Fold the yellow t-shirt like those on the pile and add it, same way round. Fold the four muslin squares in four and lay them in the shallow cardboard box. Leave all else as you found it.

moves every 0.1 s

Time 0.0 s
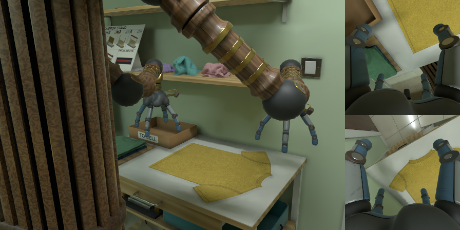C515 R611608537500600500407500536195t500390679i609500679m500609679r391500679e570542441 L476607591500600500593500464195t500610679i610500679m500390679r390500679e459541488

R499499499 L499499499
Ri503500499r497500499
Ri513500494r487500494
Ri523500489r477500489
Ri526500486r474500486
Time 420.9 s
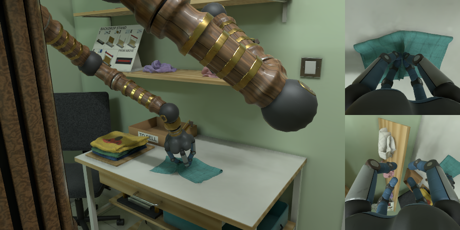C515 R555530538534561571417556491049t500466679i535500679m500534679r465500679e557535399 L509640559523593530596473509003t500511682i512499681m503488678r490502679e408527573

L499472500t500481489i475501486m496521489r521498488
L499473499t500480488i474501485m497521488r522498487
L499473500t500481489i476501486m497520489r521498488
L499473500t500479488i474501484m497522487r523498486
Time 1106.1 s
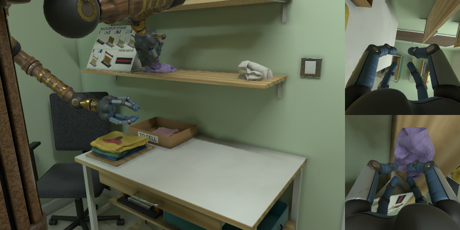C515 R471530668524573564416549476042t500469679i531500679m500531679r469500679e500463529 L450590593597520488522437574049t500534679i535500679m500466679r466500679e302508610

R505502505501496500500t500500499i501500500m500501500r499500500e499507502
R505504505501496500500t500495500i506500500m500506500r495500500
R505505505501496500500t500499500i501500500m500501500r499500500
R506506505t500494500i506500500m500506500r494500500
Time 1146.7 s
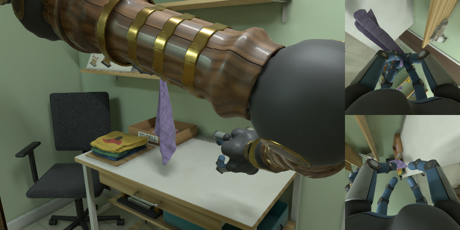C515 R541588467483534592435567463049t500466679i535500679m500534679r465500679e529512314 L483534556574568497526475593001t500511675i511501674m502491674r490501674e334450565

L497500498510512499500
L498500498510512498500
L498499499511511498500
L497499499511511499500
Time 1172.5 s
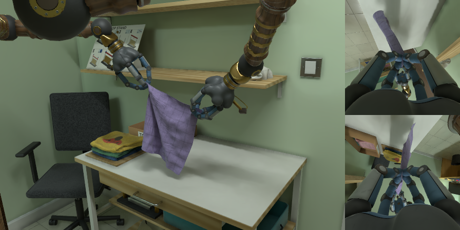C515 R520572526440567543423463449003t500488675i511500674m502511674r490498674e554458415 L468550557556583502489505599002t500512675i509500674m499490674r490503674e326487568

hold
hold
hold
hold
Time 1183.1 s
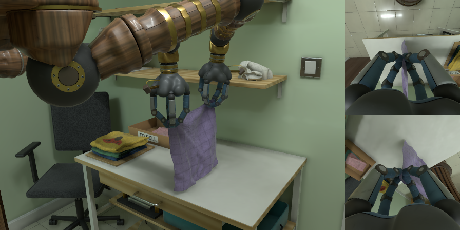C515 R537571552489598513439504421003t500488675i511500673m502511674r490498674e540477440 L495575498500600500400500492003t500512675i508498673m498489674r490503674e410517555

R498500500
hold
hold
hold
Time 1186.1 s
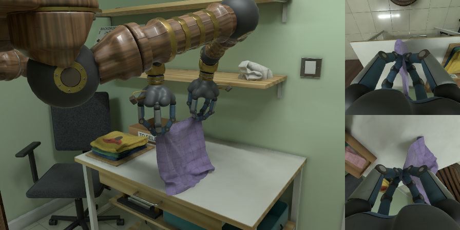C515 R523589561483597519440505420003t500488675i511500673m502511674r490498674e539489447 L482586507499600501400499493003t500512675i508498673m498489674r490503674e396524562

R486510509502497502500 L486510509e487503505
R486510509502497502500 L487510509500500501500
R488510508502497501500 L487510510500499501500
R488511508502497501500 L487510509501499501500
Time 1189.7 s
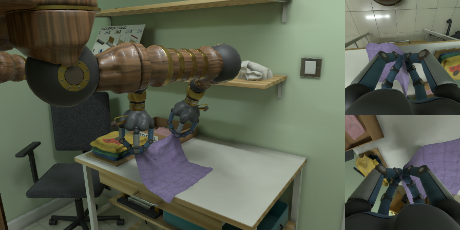C515 R501614579464589527478519404003t500488675i511500674m502511674r490498674e532519460 L459611525491599507401491492003t500512675i508498673m498489674r490503674e373534567

R510508493503495500500 L508511494502501501500
R510509492503494500500 L509511493502500501500
R511509492503494500500 L508511492501500502500
R510509492502496501500 L507511493501500502500
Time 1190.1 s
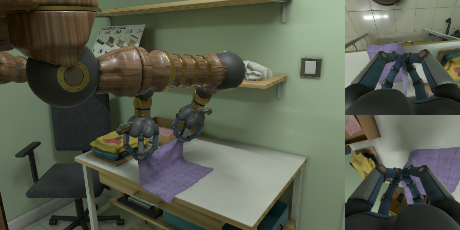C515 R506618576461588527486523404002t500488675i511500674m502511674r490498674e535524457 L463617522488599509401489492003t500512675i508498673m498489674r490503674e380536565

R509508492502497501500 L508511493502500501500
R509508491502497501500 L508510493
R510509491502497501500 L508510492501500501500
R510509491502498501500 L508510492501500501500
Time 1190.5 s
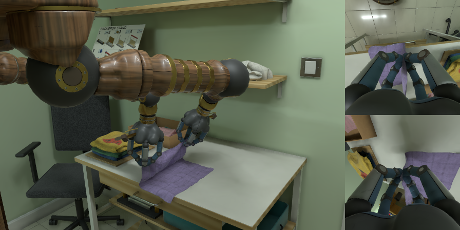C515 R510622573458587528490526404002t500489675i511500674m502511674r490498674e537529453 L467622519486598511401487492003t500512675i508498673m498489674r490503674e386539563

R509509492501498501500 L508511492502500501500
R509509492501497501500 L508511493502500501500e517504492
R509509492502497501500 L508510493501500501500e516504492
R509509492502498501500 L508510493501500501500e516504492
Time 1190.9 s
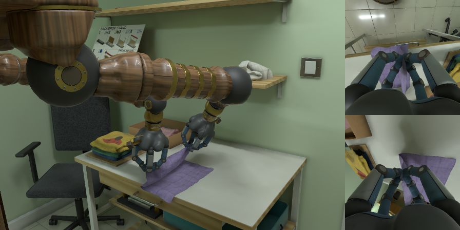C515 R515627569456585528493528404002t500489674i511500674m502511674r490498674e538533450 L471627517484598513401485492003t500512675i508498673m498489674r490503674e393541560

R509510492502498502500 L507511492501500502500
R509510492 L507511492502500502500
R509510492501499501500 L507512494
R508510493501498501500 L507512493502500501500
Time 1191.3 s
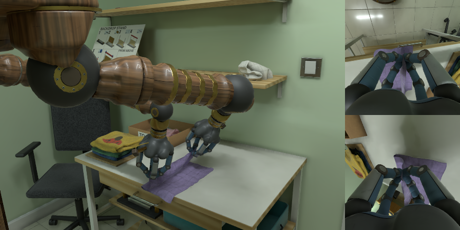C515 R519632566453583528495530405002t500489674i511500674m502511674r490498674e538538448 L475633514481597515402482491003t500512675i508498673m498489674r490503674e399543556

R508510493502498501500 L507512494502500502500
R508510493502499501500 L508511493502500502500
R508509492501499501500 L508510493
R508509491501499501500 L508510492501500501500
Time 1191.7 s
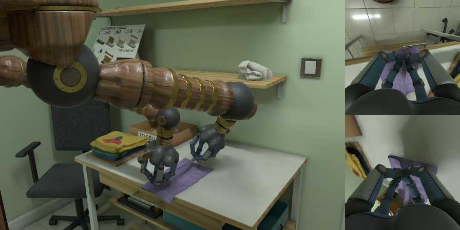C515 R523637563450582529496531405002t500489674i511500674m502511674r490498674e538543446 L479638511478596517403480491003t500512675i508498673m498489675r490503674e406546552

R508509491501500501500 L508510492502500502500
R508507492 L507508493e516502489
R507505494 L506506493501500501500
R505503495500500501500 L505504495
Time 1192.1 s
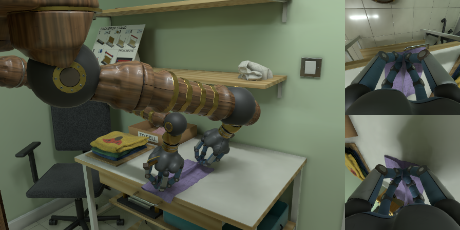C515 R527640560449581530495532405002t500489674i511500674m502511674r490498674e539546444 L482641508475595519403477491003t500512675i508498673m498489675r490503674e412547547

R502502496 L503503497501500500500
hold
R499499499 L499500499
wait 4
R498498500
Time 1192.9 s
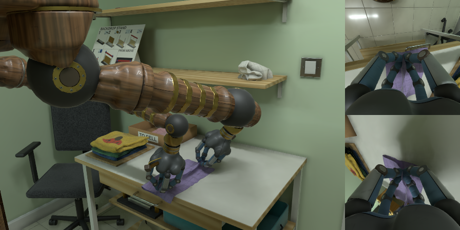C515 R528641560449581530495532405002t500489674i511500674m502511674r490498674e538547443 L483642508476595520403477490003t500512675i508498673m498489675r490503674e414548546

R497498501 L498499501
hold
hold
R499499499
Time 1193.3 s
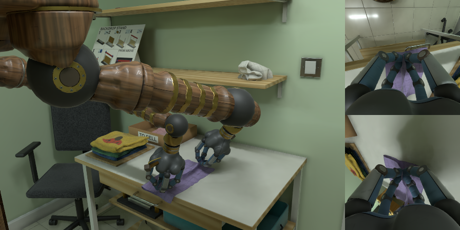C515 R527641560449581530495532405002t500489674i511500674m502511674r490498674e538547444 L483642508476595520403477490003t500512675i508498673m498489675r490503674e414548546

hold
hold
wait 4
R500499498 L498499499
R502499497 L498499498
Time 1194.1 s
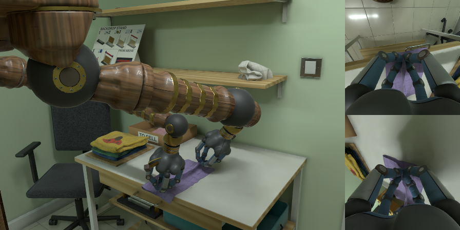C515 R528641560449581530495532405002t500489674i511500674m502511674r490498674e538547443 L483642508476595520403477490003t500512675i508498673m498489675r490503674e414548546

R503499496 L498500498
R503498496 L498500498
R502498496 L498499498
R502498497i477500484m498477484 L498499498i479502485r523497484
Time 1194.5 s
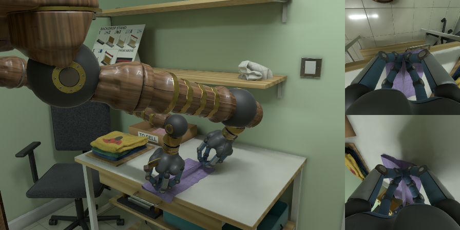C515 R530641558449581530495532405002t500489674i511500674m502511674r490498674e539547442 L482642507476595520403477490003t500512675i508498673m498489675r490503674e414548546

R501499498t500509494i484500490m498484490r515502490 L498499498t500490494i486502491m502517489r516497490
R500499499t500498500i498500499m498499499r501502499 Lt500501500i501502500m502502499r501497500
R499499499t500491504i509500504m498509504r490502504 Lt500508504i511502505m502491504r490497505
Rt500491504i510500505m498511505r489502505 Lt500509504i513502505m502490504r489497505
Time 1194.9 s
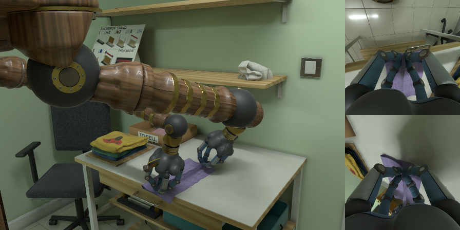C515 R530641558449581530495532405013t500483677i515500676m500515676r485500676e539547442 L482642507476595520403477490013t500517678i515500676m500485677r485501677e414548546

Rt500492504i510500505m499510505r489502505 Lt500508503i511501504m501490503r489497504
Rt500495501i507500502m500507502r493500502 Lt500504501i506500502m500495502
R499499499t500497500 L500499499t500503499i504500500m500496500r496500500
R500499498m500501500r499500500 Li502500500m500498500
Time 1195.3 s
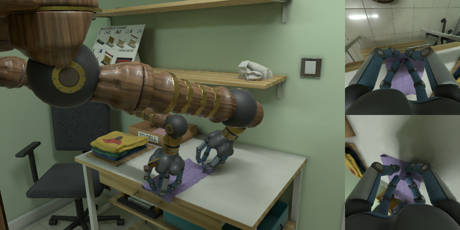C515 R530641558449581530495532405028t500476679i524500679m500524679r476500679e539547442 L482642507476595520403477490027t500523679i523500679m500477679r476500679e414548546

R501498497t500497500i503500500m500503500r497500500 L501500498t500504500i504500500m500496500r496501500
R502498497t500498500 L502500497i503500500m500497500r497500500
R504498496t500496500i504500500m500505500r496500500 L504499496t500504500i504500500m500496500r496500500
R505498494t500498500i502500500m500502500 L505498495t500502500
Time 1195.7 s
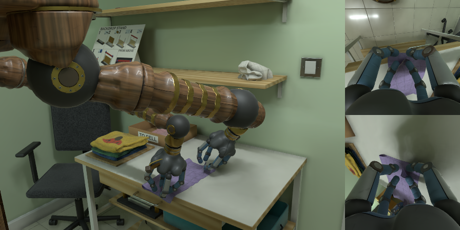C515 R533640556449581530495532405035t500473679i527500679m500527679r473500679e540547441 L484642505476595520403477490035t500528679i527500679m500473679r473500679e415549545

R507498492t500497500i503500500m500503500r497500500 L507498493t500503500i503500500m500497500r497500500
R508498491 L509498491
R509497491 L510498490t500501500
R510497490r499500500 L511498491500500500500e513497490
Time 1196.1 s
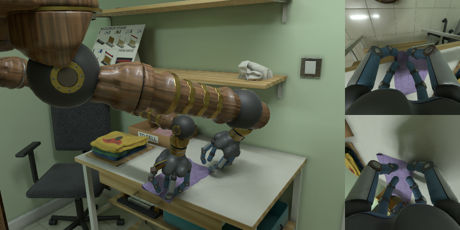C515 R537640553449581530495532405039t500470679i529500679m500529679r471500679e542547438 L489642501475595519403477490039t500530679i529500679m500471679r471500679e420549541

R511497490 L511497490
R512495489 L512495490
R512492489 L512493489
R511489489 L511490490
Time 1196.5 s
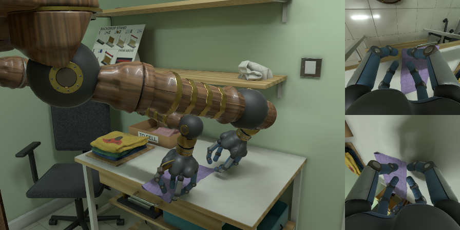C515 R543638548449581530495532405039t500470679i529500679m500529679r470500679e544546435 L495639497475595519403477490039t500530679i530500679m500471679r470500679e425548537

R509486490 L509486491
R507484492 L508484493
R504484495 L505485495
R502487497 L502488497
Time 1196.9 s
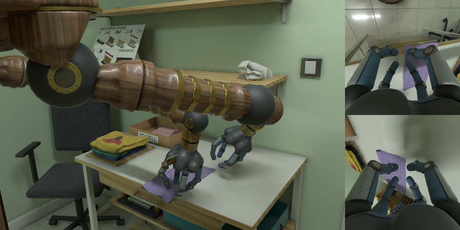C515 R547631545449581530495532405039t500470679i529500679m500529679r470500679e547542431 L498633494475595520403477490039t500530679i530500679m500471679r470500679e429545535

L500493499e503494499
hold
R498499499
hold
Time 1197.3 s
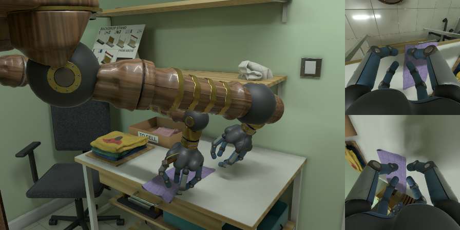C515 R547631545449581530495532405039t500470679i529500679m500529679r470500679e547541430 L499632494475595519403477490039t500530679i530500679m500471679r470500679e429544535

B499500500
B491500500
B476500500
R497496498 B461500500
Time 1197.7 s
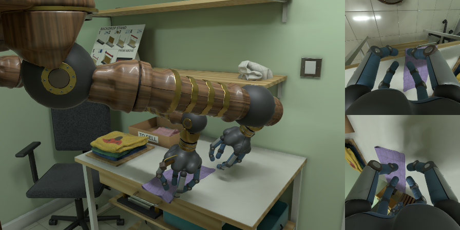C515 R543632540448580529495531405039t500470679i529500679m500529679r470500679e545541426 L495633490475595519403476490039t500530679i530500679m500471679r470500679e427544531

R496493496501500499500 B452500500
B450500500
B455500500
B467500500
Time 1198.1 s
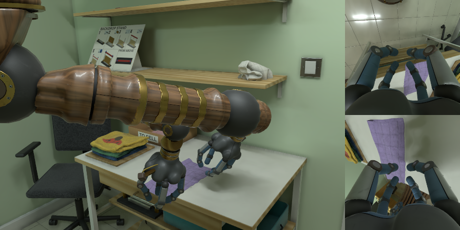C515 R529629522449581530496533406039t500470679i529500679m500529679r470500679e532541409 L481632471476595520403477490039t500530679i530500679m500471679r470500679e414544514

R501504504 B483500500
hold
hold
hold
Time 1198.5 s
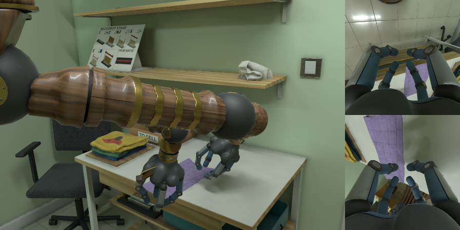C515 R529632522449581530495532405039t500470679i529500679m500529679r470500679e528542407 L481633471475595519403477490039t500530679i530500679m500471679r470500679e411544511

hold
hold
hold
hold
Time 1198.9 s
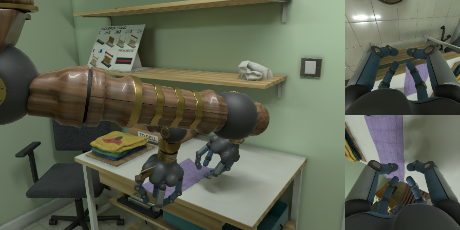C515 R529630521449581530495532406039t500470679i529500679m500529679r470500679e529541406 L480632470475595520403477490039t500530679i530500679m500471679r470500679e411544511

hold
hold
R498498499 L498499501
R495497497502500500500 L497499504500503499500
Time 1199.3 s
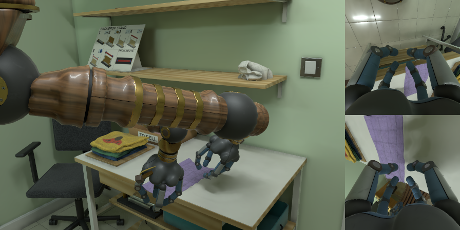C515 R528630521449580530495533406039t500470679i529500679m500529679r470500679e529541406 L480632471476595520403477491039t500530679i530500679m500471679r470500679e411544511

R492496496503500500500t500499500i501500500m500501500r499500500 L495500508500507497500
R488494495505500499500 L493501513499511496500
R486493493507500499500 L491501518499514496500
R485492493507500500500 L490501520499516495500
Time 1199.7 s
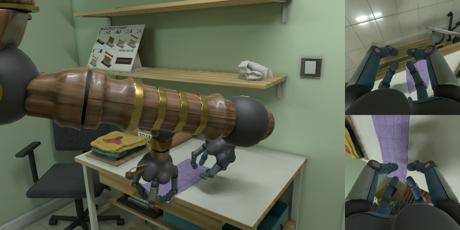C515 R524628519450578537496540409041t500470679i530500679m500530679r470500679e533542397 L478633477485596523402483509039t500530679i530500679m500471679r470500679e405543517

R485492493507500500500t500499500i501500500m500501500r499500500 L490501519499516495500t500501500i501500500m500499500r499500500e478493521
R485493494507500500500 L490500519500515495500
R486494494507501501500i501500500m500501500 L491499519500515495500
R487494495507501501500 L491499519500516496500
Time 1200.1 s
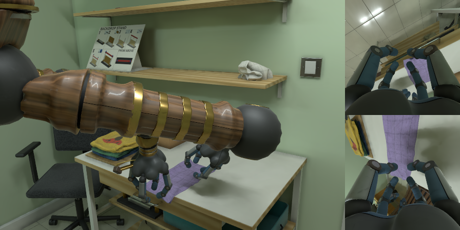C515 R518626516450574546495550414042t500469679i531500679m500531679r469500679e535544386 L474633486498597524406490533041t500531679i530500679m500470679r470500679e394539526

R488493495507502500500 L490499519501516496500
R487493495507502501500 L489499519502515495500
R487493495506502501500t500499500i501500500m500501500r499500500 L489499519502515495500e476490516
R488494495506502501500 L490498518502515496500
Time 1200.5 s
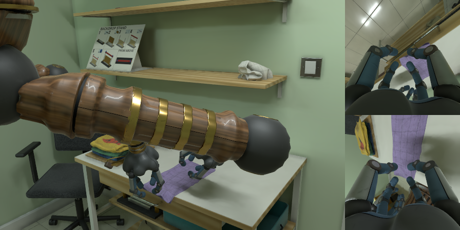C515 R513623515451568554492558419043t500468679i532500679m500532679r468500679e536547377 L470633494511596526417495555041t500531679i530500679m500470679r470500679e383536534

R488494495507502501500 L490498518502515496500m500499500
R488493495507502501500 L489498519502515496500
R489492496506503501500t500499500i501500500m500501500r499500500 L489497519503515496500
R489492496506504501500 L488497518504515495500
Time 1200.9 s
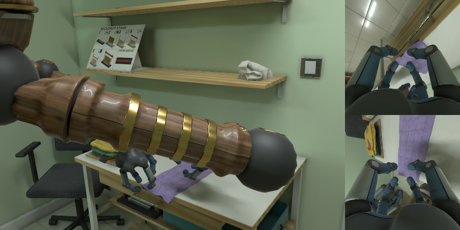C515 R508620513452562563487566426045t500467679i532500679m500532679r468500679e536550368 L467632503523594526432497573042t500531679i530500679m500469679r470500679e371531539

R489493495506504501500r499500500 L488496518504515495500e474486511
R490493495506503501500 L487496516504515496500
R489493496506503502500t500499500i502500500m500501500r499500500 L487495513505515496500t500501500i501500500r499500500
R488494496506504502500 L486495511506515496500
